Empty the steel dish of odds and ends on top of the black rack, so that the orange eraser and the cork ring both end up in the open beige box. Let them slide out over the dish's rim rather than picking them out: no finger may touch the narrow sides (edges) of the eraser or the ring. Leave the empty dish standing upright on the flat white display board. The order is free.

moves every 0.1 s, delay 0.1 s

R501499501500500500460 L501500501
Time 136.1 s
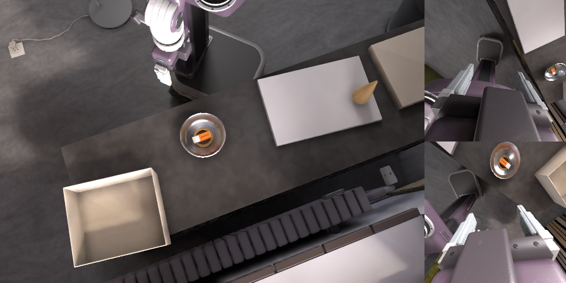C576 R470722357499600499459499409094e492625410 L561720427500600500460500408094e541628484

R500502502499507500460
R499507503498518500460
R499512504497527500482 L500499502
R500516504497533501500
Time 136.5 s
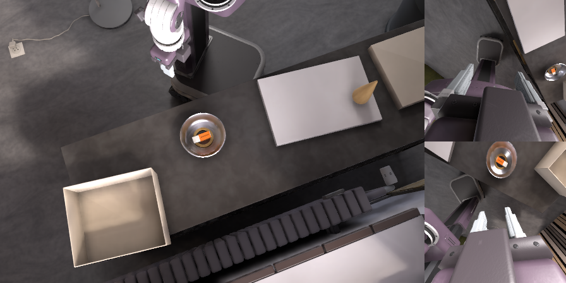C576 R469724358499600498443498418036e492626410 L561720427500600500460501408094e541628483

R503520504497535501500
R507524503496536500500
R511527501495536499500
R513529500494536498500e497508487
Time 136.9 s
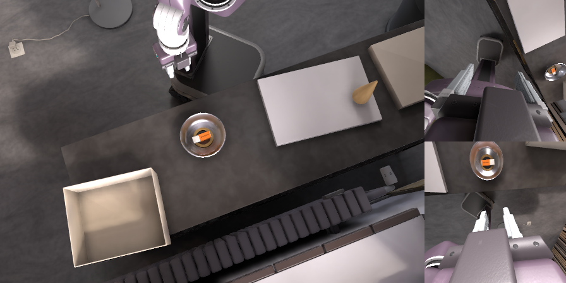C576 R472736358497600492406494466036e490627405 L560719427501600500460501408094e541628484

R515532500494536498500e498511484 Le500502502
R517533499494535497500e498513479 Le500499500
R518534498493535496500e498516476 Le500497499
R518535498493535495500e500519474 Le500498499
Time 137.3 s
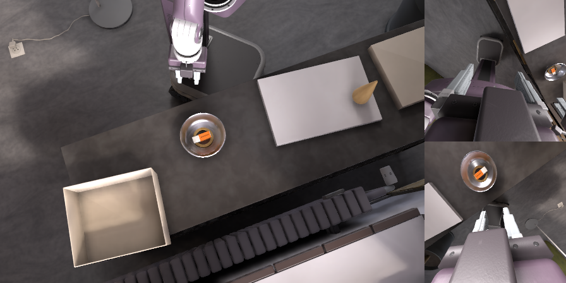C576 R479752357495599485402498520036e489633395 L561719427501600500460500408094e541628484

R519534498493535493500e501522473 Le500498499
R519534497493535493500e503523470
R517533497493535493500
R516531496492534491500
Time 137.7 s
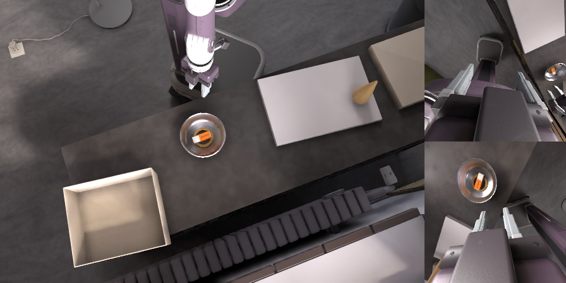C576 R485766356496598479423510563036e489641385 L560720427501600500460501408094e541628484

R512529497492534490500
R509527497492534490500
R505524497492534490500
R500521498493534490500
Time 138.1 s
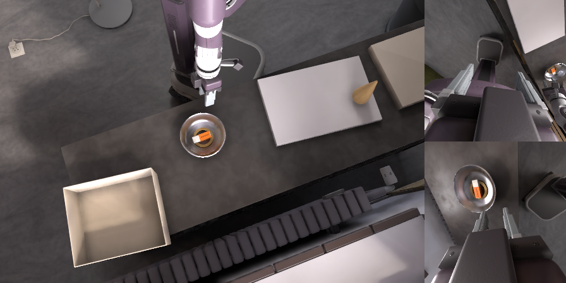C576 R490779354497595470467527591036e492654373 L561719427500600500460500408094e541628484

R499517499494528491500
R500512499495520493500
R500507500496512495500
R500502501498505498500
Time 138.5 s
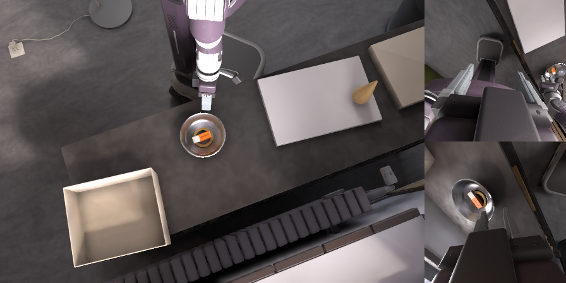C576 R490787353496593465507536593036e491663368 L561719427500600500460501408094e541628484

hold
hold
hold
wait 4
R499514493
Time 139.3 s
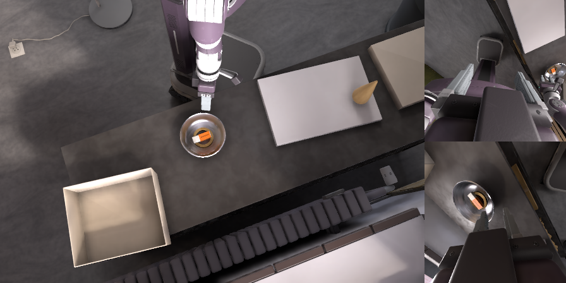C576 R490787353496593464509536593036e491665367 L561720427500600500460501408094e541628484

R497528486500499500488
R497531486
R498526489
R499514495
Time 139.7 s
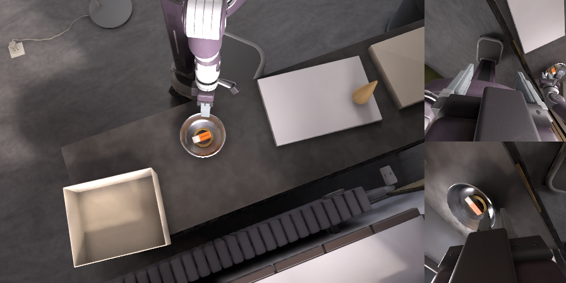C576 R489798347497593464509536593024e490677360 L561720427500600500460501408094e541628484

hold
hold
R500499501500500500476
hold
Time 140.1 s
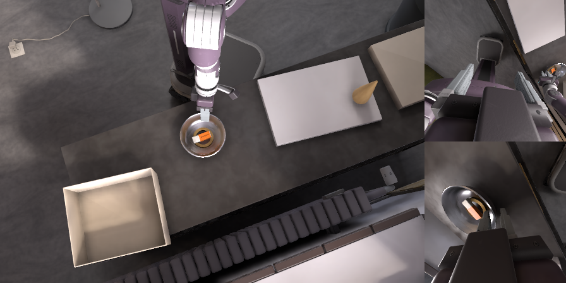C576 R489801346497593464509536593024e489678360 L561719427500600500460500408094e541628484

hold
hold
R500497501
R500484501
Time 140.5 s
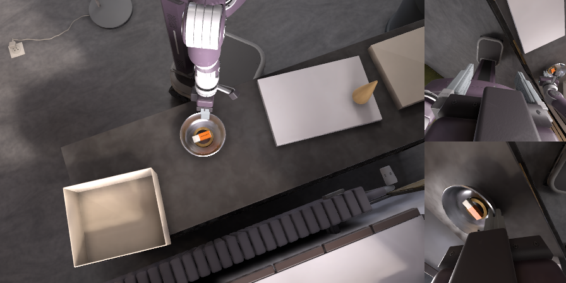C576 R489801346497593464509536593003e489678360 L561720427500600500460501408094e541628484

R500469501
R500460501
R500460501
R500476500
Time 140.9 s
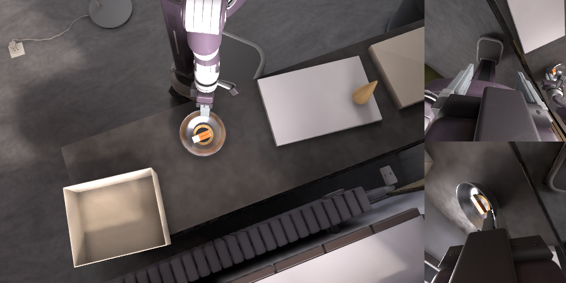C576 R488787346497593464509536593009e490662368 L561719427500600501460501408094e541628484

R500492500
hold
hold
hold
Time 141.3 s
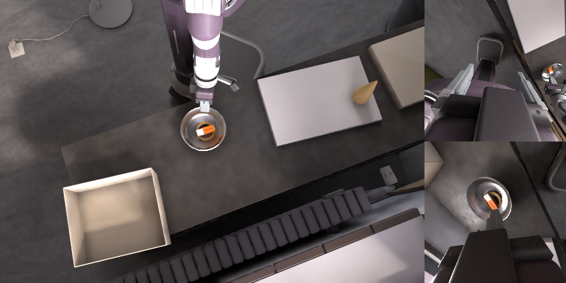C576 R488783346497593464509536593000e490660369 L561720427500600501460501408094e541628484

hold
R500499501500500500536
R500499501
hold
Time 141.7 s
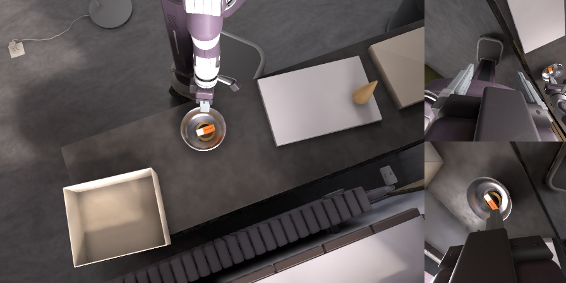C576 R488783346497593464509536593027e490660369 L561719427500600500460501408094e541628484

hold
R500501503
R501506511
R502511518
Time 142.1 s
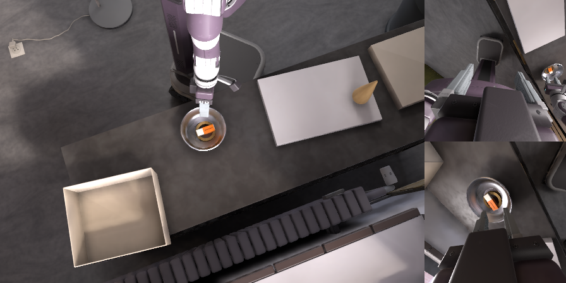C576 R488784347497593464509536593036e490662368 L561720427500600500460501408094e541628484

R502513521
R501515520
R500518509
R500521497500500500487
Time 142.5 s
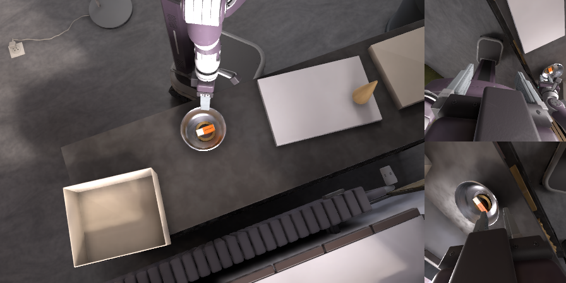C576 R489790354497593464509536593036e489668366 L561719427500600500460501408094e541628484

R500524492
R499523492
R499512496
R500502500
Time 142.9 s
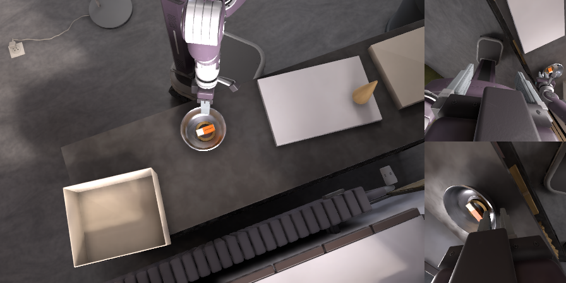C576 R489800351497593464509536593023e489678361 L561720427500600500460501408094e541628484

hold
R500499501500500500477
hold
hold
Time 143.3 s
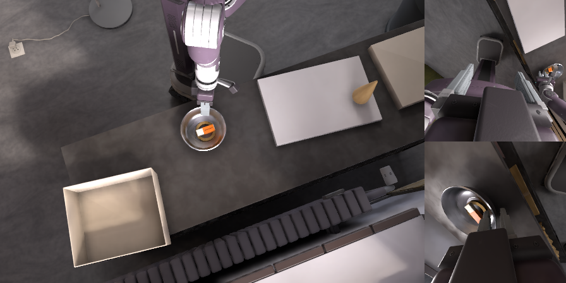C576 R489801351497593464509536593003e489679361 L561719427500600500460500408094e541628484

hold
R500496501
R500483501
R500468500
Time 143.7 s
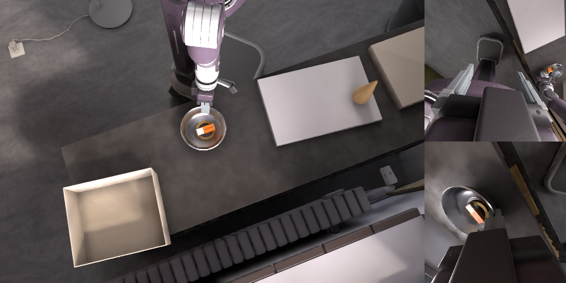C576 R489801351497593465509536593003e489679361 L561720427500600500460501408094e541628484

R501459500
R501461501
R500476501
hold
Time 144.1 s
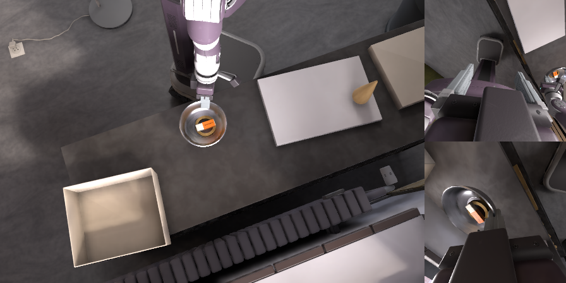C576 R489785351497593465509536593003e490662369 L561719427500600501460501408094e541628484

hold
hold
R500496497498497502500
R499493494497493503500
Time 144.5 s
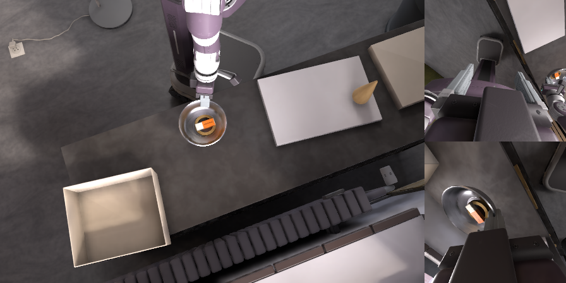C576 R488784351497593465508536593003e490660370 L561720427500600501460501408094e541628484

R497491490497489505500
R495490486497487506500
R492488482497486508500
R489487479497485509500
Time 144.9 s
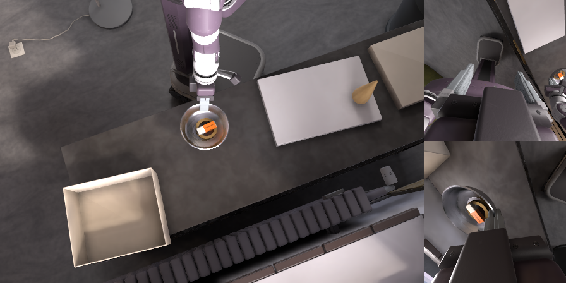C576 R487780345496592460488539591003e489658371 L561719427500600500460501408094e541628484

R485485477496485510500
R482484476496485510500
R477483475496486511500
R473483474496486512500
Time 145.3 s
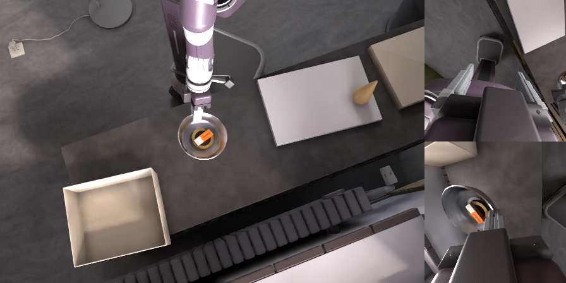C576 R480774334492589455461539584003e486654373 L561720427500600500460501408094e541628484

R470482472497487513500
R468482471497487514500
R466483471497487514500
R463483471497488514500
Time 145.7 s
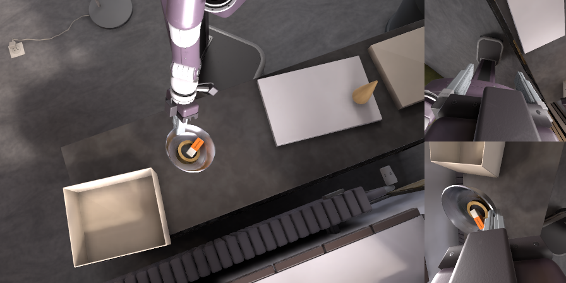C576 R468767323486585450440533573003e482653374 L561719427500600500460501408094e541628484

R462484471498489514500
R461485471498489515500
R461485470497489515500
R461487471498489515500
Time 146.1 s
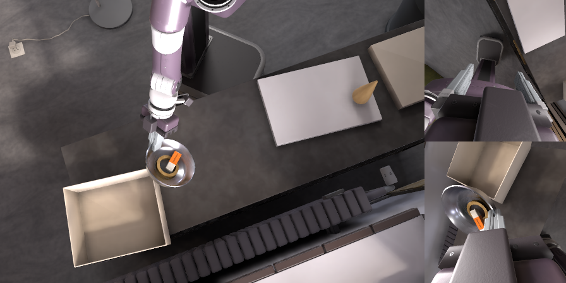C576 R449760308477579444420517557003e475655372 L561719427500600500460500408094e541628484

R462489472498490516500
R463490473497490516500
R465493475498490516500
R467495476498491516500
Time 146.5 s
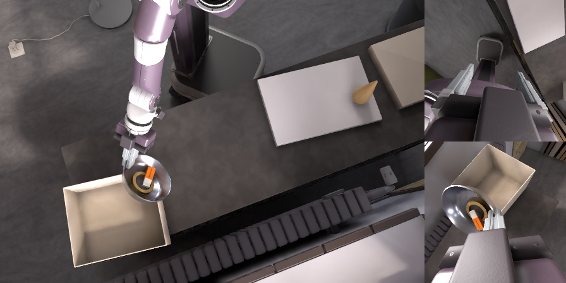C576 R432756295468572438410497543003e468660368 L560719427500600500460500408094e541628484

R470497477497491517500
R473500479496492517500
R478502481496492517500
R482503483497492517500
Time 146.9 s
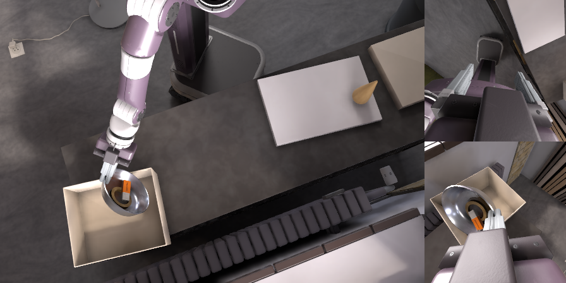C576 R418756284460560431408475531003e463670363 L560719427500600500460500408094e541628484

R486504484496492517500
R490505486496492517500
R495505488496493517500
R498503489496494517500
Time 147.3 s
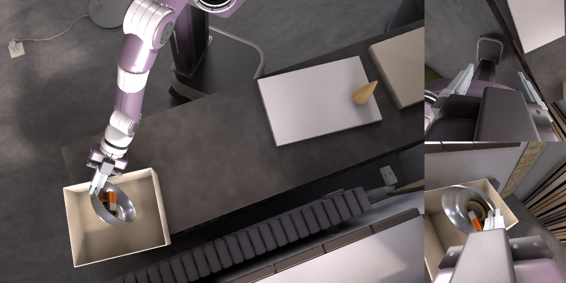C576 R412758277455545423415452522003e460680359 L560719427500600500460500408094e541628484

R501501490496494517500
R504499491496493517500
R506497492496494517500
R507496493496495517500
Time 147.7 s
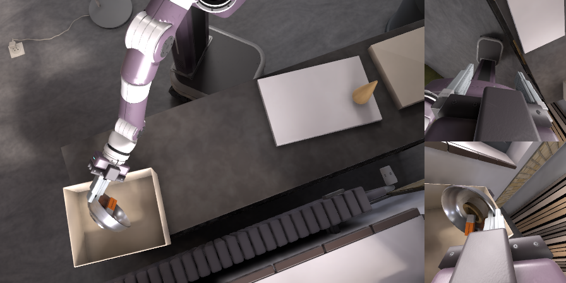C576 R412759272453529417429432517003e460689357 L560719427500600500460501408094e541628484

R509495494497495517500
R509494494497496516500
R508495496497497513500
R506496498497497510500
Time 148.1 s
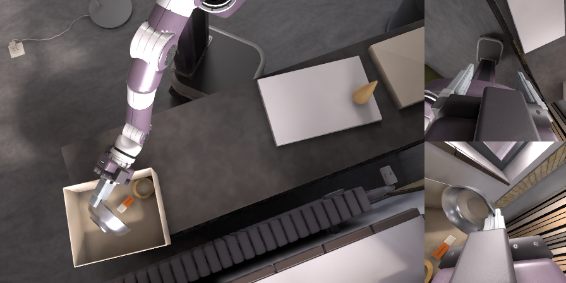C576 R415758269453514413445418516003e461693355 L560719427501600500460501408094e541628484

R504497499498498506500
hold
hold
hold
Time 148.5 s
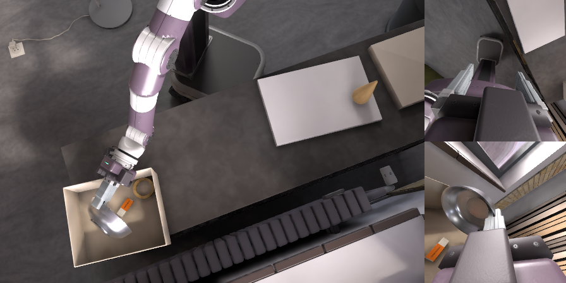C576 R417757268454508412452414517003e462696355 L560719427501600500460501408094e541628484

hold
hold
R501498502
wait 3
R505492509501500495500
R510486519502501489500
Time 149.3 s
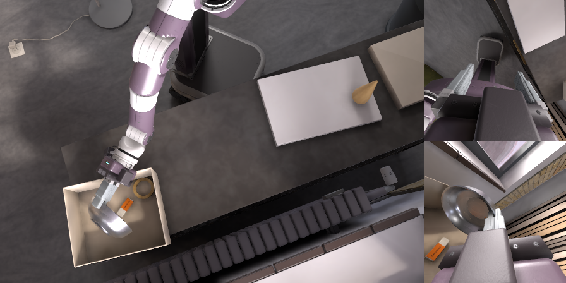C576 R417757269454509412451414517003e462693356 L560719427501600500460501408094e541628484

R515482527503502486500
R520481532504502483500
R526480536504502482500
R531482538504503482500
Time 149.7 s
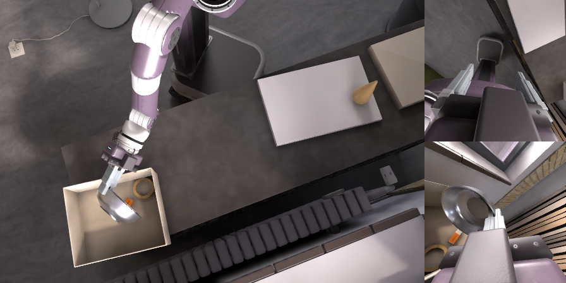C576 R423751279456522413436425513003e465678361 L561719427501600501460501408094e541628484

R537488537504502482500
R541493536504501482500
R544499534505501482500
R546505533506501481500
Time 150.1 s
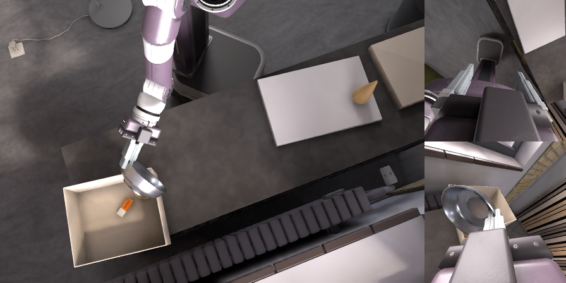C576 R441745298463542417416447511003e475657373 L561719427501600501460501408094e541628484

R547510532506501481500
R548513531506501482500
R548515531507501482500
R548516530507502482500
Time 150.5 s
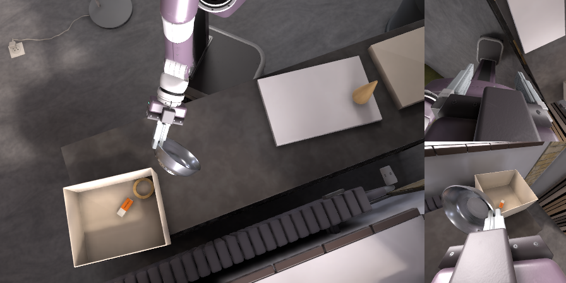C576 R459750310474557422406468508003e482652378 L561719427501600501460501408094e541628484

R548517530507502482500
R549518530507502482500
R549518529507502482500
R549518529508503482500
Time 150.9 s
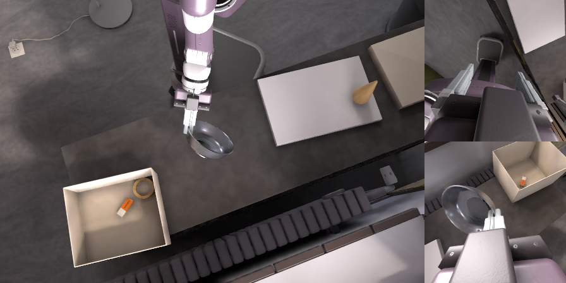C576 R483759324490571430401496510003e491650379 L561719427501600500460501408094e541628484

R549518529509503482500
R549518529509503483500
R548517529510504483500
R548517529510505483500
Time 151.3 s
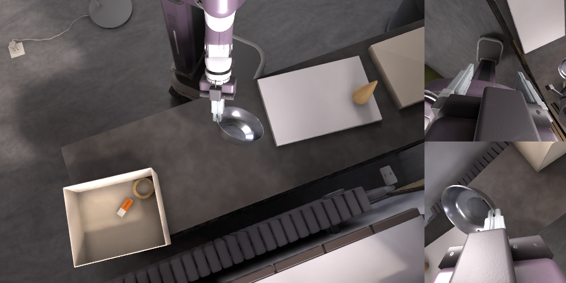C576 R501766335503579439403516516003e499652378 L561719427501600500460501408094e541628484

R548518529511505484500
R548518530512506485500
R547518530512507487500
R547519529512507488500
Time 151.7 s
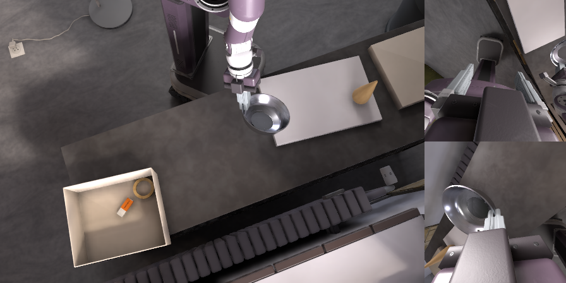C576 R525775349518587454412535532003e516657378 L561720427501600500460501408094e541628484

R546520530513507489500
R545520529513507490500
R542520528512507492500
R537519526511506494500
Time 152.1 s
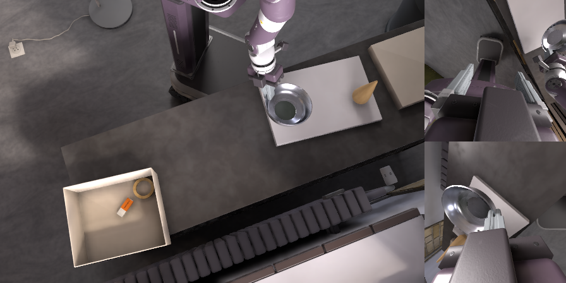C576 R545785361526591468422539549003e532664381 L561720427501600500460501408094e541628484

R528516520508505496500
R518513514506504497500
R509511508
R502509504501501499500
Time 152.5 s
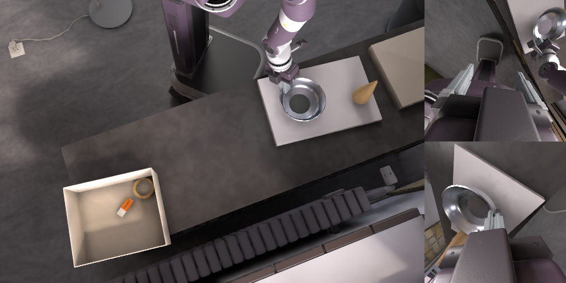C576 R556792369528593477428536558003e539670383 L561720427500600500460501408094e541628484

R499507502
R499505501
hold
hold
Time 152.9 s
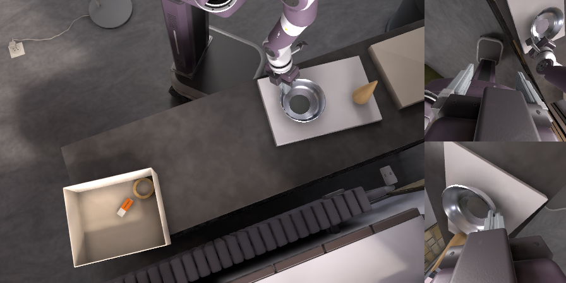C576 R557795369528593477428537559003e540673382 L561720427500600500460501408094e541628484

R500500501
hold
R500499501
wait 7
R499499501500500500525
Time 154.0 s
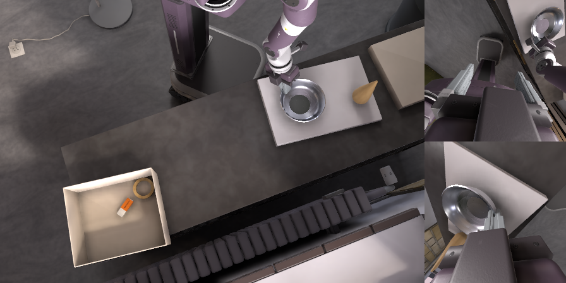C576 R557795369528593477428536559003e540673382 L561720427500600500460501408094e541628484

hold
R500499501
hold
R500499501500500500508
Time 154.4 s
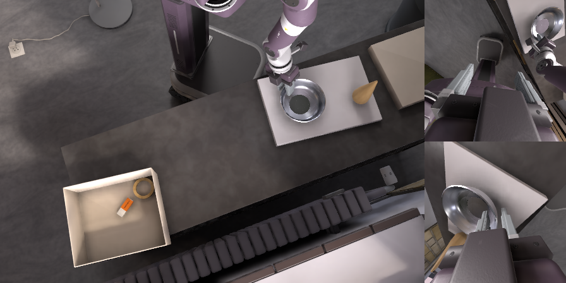C576 R557795369528593477428536559028e540673382 L561720427500600500460501408094e541628484

R497492503
R493480506500500500540
R490468510500500500540
R487457512500500500528
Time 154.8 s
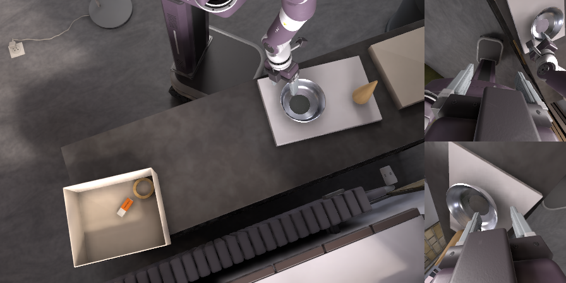C576 R555789370528593477428536559076e538668384 L561720427500600501460501408094e541628484

R487456512
R489463510
R493477507
R497491503
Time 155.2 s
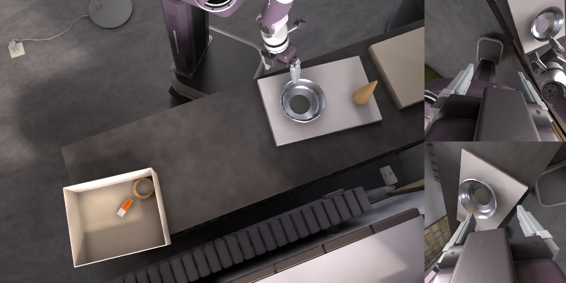C576 R549772375528593477428537559094e526649393 L561719427500600500460501408094e541628484

hold
hold
R500499501
hold
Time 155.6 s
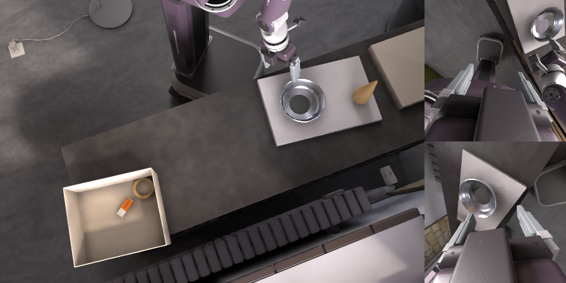C576 R549771375528593477428536559094e526649394 L561720427500600500460501408094e541628484

hold
R499499501
R499499501
hold
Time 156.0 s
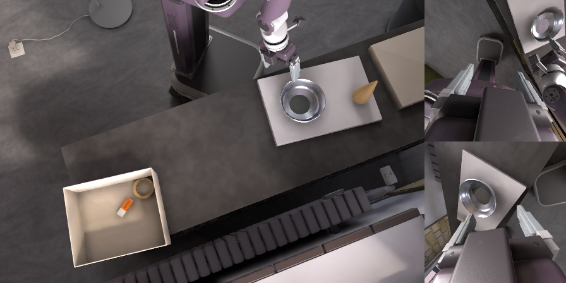C576 R549771375528593477428536559094e526649394 L561720427500600500460501408094e541628484

hold
hold
hold
hold
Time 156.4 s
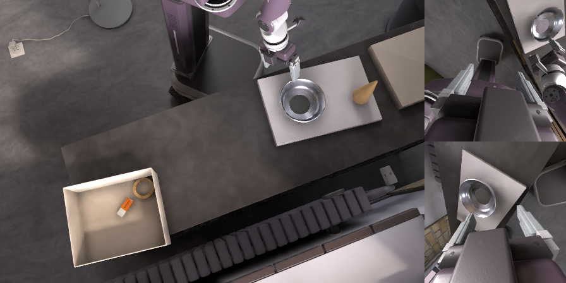C576 R549771375528593477428536559094e526649394 L561720427500600500460501408094e541628484

hold
hold
hold
hold
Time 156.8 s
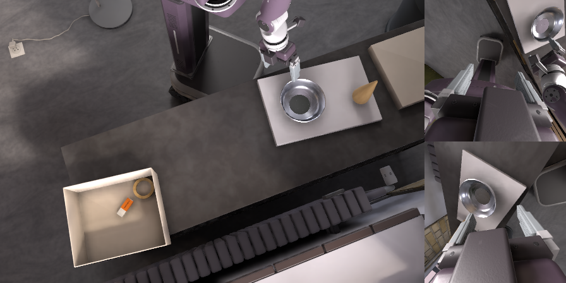C576 R549771375528593477428536559094e526649394 L561720427500600500460501408094e541628484

done
